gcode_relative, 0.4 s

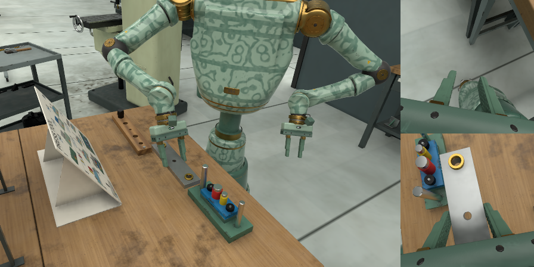R 451 -123 132, 34 33 -88, 72 -70 1, 56. L 171 279 65, 46 9 -88, 17 -99 -1, 39. Base. Camera 1174 89 699, -84 -16 -52, -23 97 8

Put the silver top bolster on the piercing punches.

T1 G91 G1 X2.4 Y86.3 Z46.2 A0.0 B0.0 C0.0 S45.7
